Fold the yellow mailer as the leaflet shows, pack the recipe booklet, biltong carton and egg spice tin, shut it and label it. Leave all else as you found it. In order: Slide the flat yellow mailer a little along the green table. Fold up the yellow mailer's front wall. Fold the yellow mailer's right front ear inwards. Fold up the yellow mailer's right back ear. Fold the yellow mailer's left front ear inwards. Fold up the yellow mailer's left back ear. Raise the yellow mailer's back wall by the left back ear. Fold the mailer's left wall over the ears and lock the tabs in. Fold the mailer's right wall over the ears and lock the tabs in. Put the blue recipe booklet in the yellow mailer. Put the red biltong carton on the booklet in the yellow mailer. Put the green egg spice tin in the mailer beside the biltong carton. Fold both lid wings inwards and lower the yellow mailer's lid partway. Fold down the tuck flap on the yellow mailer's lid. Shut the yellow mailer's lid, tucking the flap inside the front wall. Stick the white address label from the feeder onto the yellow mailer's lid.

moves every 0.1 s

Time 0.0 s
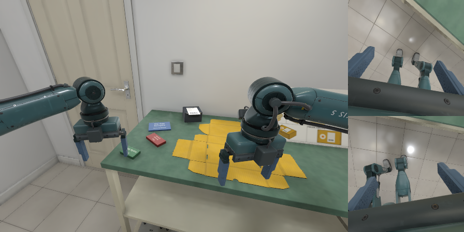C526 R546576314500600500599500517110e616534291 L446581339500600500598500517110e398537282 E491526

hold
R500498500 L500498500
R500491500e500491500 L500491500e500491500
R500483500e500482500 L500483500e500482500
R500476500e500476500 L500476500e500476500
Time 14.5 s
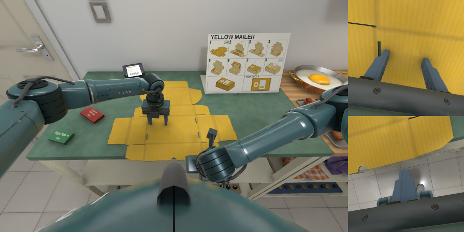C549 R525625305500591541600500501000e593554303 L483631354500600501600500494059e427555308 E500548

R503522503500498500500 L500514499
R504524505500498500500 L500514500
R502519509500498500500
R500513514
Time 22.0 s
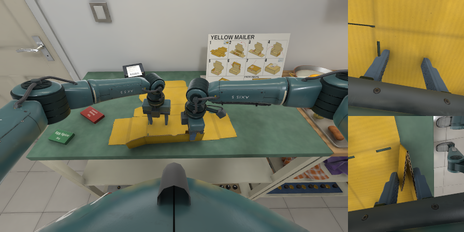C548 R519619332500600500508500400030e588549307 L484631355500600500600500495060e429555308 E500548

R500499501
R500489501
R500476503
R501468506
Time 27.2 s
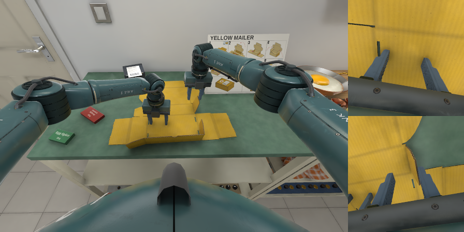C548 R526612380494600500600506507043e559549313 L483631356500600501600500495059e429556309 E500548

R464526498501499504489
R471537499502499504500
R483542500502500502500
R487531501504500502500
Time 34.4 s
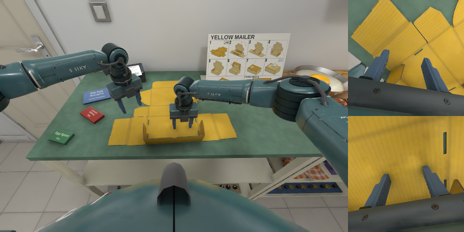C549 R511630350500600500600500508060e571554310 L458607356503600500581498559060e406544301 E500548

L499530537503535496500
L499538537502534496500
L500538535502532497500
R501516499 L500526522502521498500
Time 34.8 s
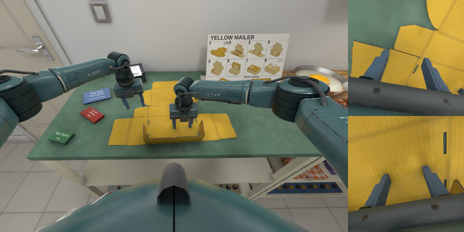C549 R511630350500600500600500508060e571554310 L457618369508600500598492521060e417552306 E500548

L501511510
hold
hold
hold
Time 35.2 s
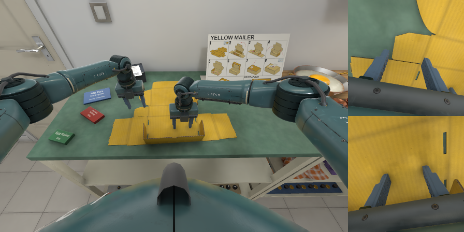C548 R512630350500600500600500508060e571554310 L457622373509600501599491508060e420553306 E500548

hold
L500503501
hold
hold
hold
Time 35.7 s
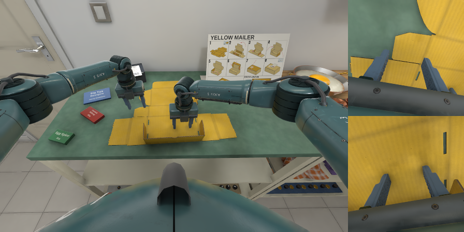C548 R511630350500600500600500508060e571554310 L457622372509600501599491508060e420553306 E500548

L499514503
L498525504
L499527503
L501519502
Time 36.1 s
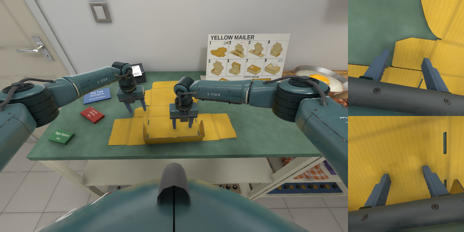C549 R511630350500600500600500508060e571554310 L456629373509600501599491508060e422557306 E500548

L503511502
L506505502
L509504502
L510503502
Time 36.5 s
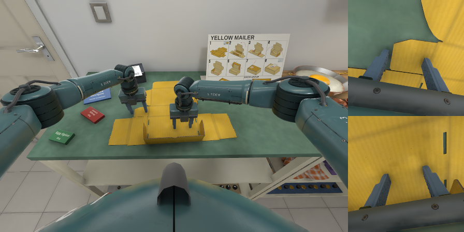C548 R512630351500600500600500508060e571554311 L457631373508600501599492508061e424558307 E500548

L508498502
L505493502
L507486502
L509482502
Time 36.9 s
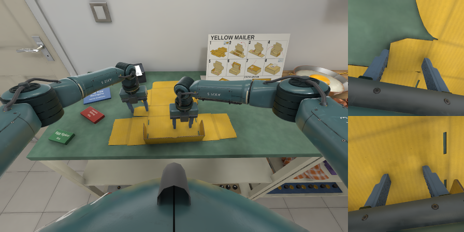C548 R512630350500600500600500508060e571554310 L459628373507600501599493508062e424556307 E500548

L513480502
L517479502
L522480503
L525484503499501498488
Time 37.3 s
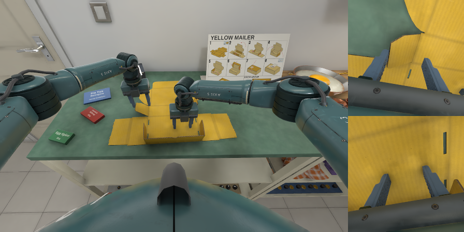C548 R512630351500600500600500508060e571554310 L463619374507600501599493508062e425552308 E500548

L526495503
L527505503500501498479
L532515503
L535524504499501498489
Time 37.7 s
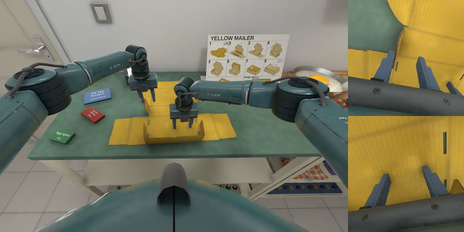C548 R512630351499600501600500508060e571555311 L473614375507600501599493508040e432550311 E500548

L529536503
L518542503499500499500
L510535503
L510521503
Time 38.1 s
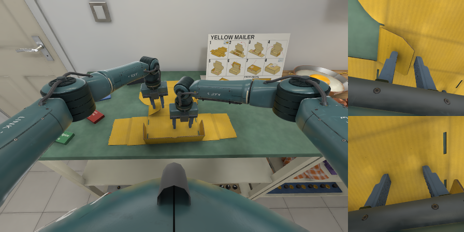C549 R512630350500600500600500508060e571554310 L483626375508600500599492508032e445556310 E500548

L505514502
L500504502
L494491502
L487481502500500500484
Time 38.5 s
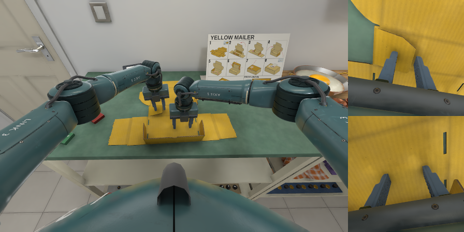C548 R511630350500600500600500508060e571554310 L483627375509600500599491508032e445556310 E500548

L477481504500500504500
L470488505499500508479
L469498505499500507500
L471508505
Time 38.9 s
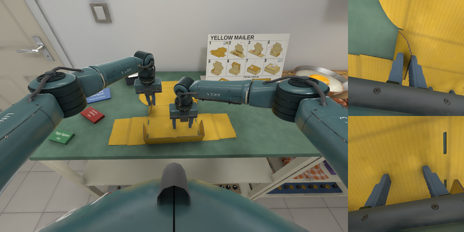C548 R511630351499600501600500508060e570554311 L472620376501600500600499508009e438552311 E500548

L481511505
hold
hold
L500502501
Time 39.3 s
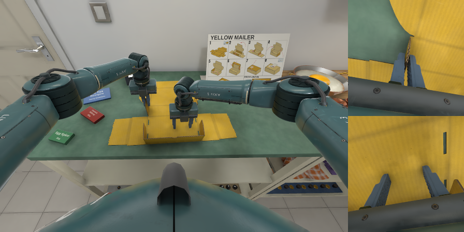C548 R511630350500600500600500508060e571554310 L468622376501600500600499508007e436553310 E500548

hold
hold
R500501502
hold
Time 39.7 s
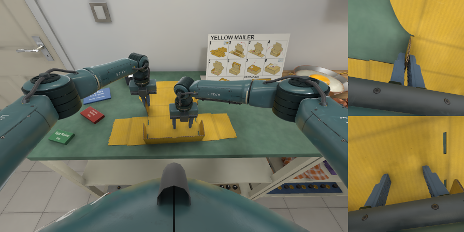C549 R512629350500600500600500508060e571554310 L468622376501600500600499508007e436553310 E500548

hold
R500502499
hold
R500504499500500500500
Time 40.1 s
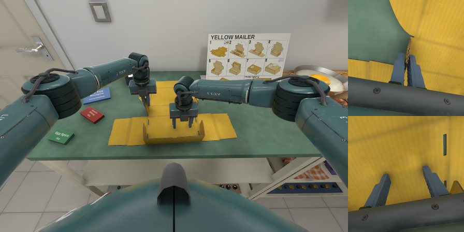C549 R511629350500600500600500508060e571554310 L468622376501600500600499508007e436553310 E500548

R501510497 L501500499
R501515495 L501500499500500501497
R501516495
hold
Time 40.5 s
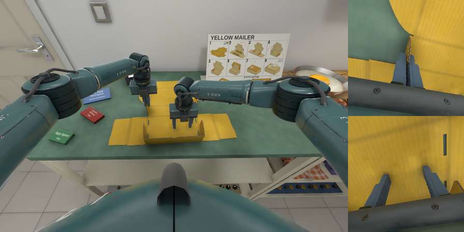C549 R512630351499600501600501508060e571554310 L468622376500600500600500508003e436553310 E500548

hold
hold
L499499498500500500500
L499496494501500500500
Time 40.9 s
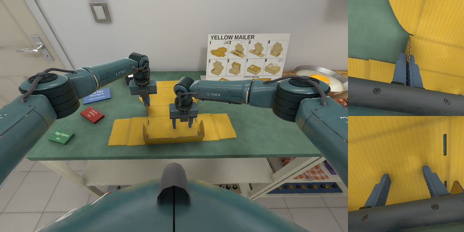C549 R511630350499600501600500508060e571554310 L468622375501600501600499508003e435552310 E500548

R502516495 L500493488502500501500
R502516495 L500491484503500501500
L501492480503500501500
L502494477503501501500
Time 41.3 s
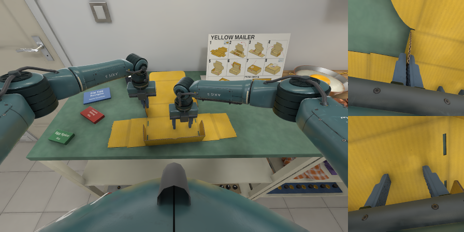C549 R511630350499600501600501510060e571554310 L468619369499600507600500509003e424550308 E500548

L503497475503502501500
L504501473503502500506
L504506474502501500500
L504511475501501500500
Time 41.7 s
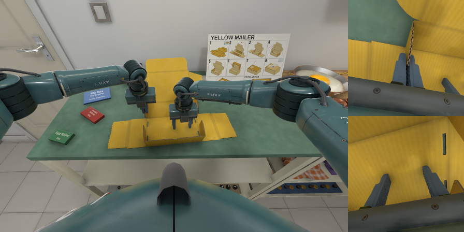C549 R511630350499600501600501510060e571554310 L469618361499599515600500509003e414549305 E500548

L504516477501501500500
L503520479502502501500
L503521483501502501500
L502520488501501501500
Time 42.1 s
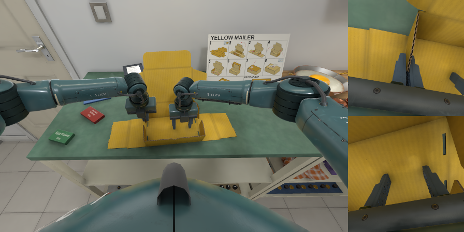C548 R511630350499600501600501510060e571554310 L470623353499598520600500508003e410551303 E500548

L502516493
L501511496499501500500
hold
hold
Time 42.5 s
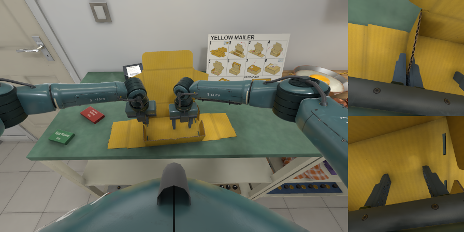C548 R511630350499600501600501510060e571554310 L470625352499598521600499508003e409552302 E500548

R503492498 L501508500
R504469498499503499500 L501510500499501500506
R503450501501506500500 L501509500
R504449499500508500500 L500508500
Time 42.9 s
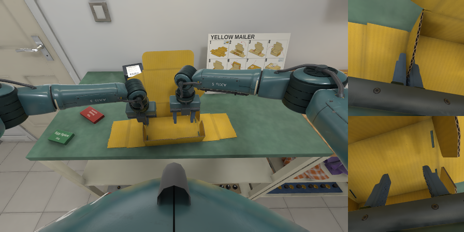C549 R512616349500600501600500504060e574548310 L470626352499598521600499508003e409553301 E500548

R505460498500510500500 L500509500499500501500
R508472498499512500540 L500510500
R510484500500525500540 L500509500
R511494502500539500540
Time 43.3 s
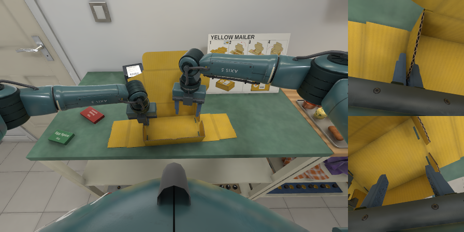C549 R516605348500600501597500476074e579541310 L470628352499598521600500508003e410553302 E500548

R513499502500547500540
R515500503500548501500
R518500503500548501500
R520501504500548500500
